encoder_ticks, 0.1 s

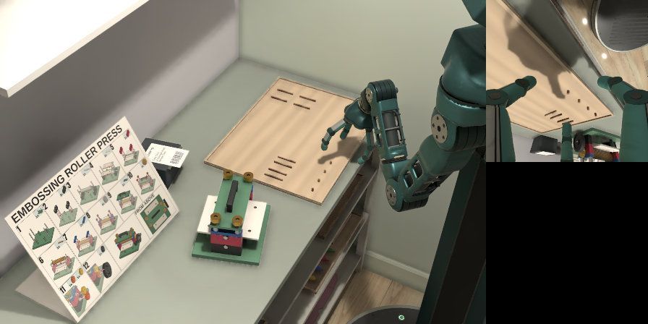R joints 96 17 121 -1 -100 -148, 88 -413 62, 33 -7 -94, 50 86 11, 110, tips 0 -63 153, 55 31 152, -55 32 153. Torso joints 597. Base. Camera 963 876 1303, -30 -70 -65, -92 39 1
3136,2246,3419,2041,906,368,110,0,-63,153,55,31,152,-55,32,153,597,0,0,2048

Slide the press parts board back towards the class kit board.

3143,2238,3448,1977,893,203,111,0,-64,153,55,31,152,-55,32,153,597,0,0,2048
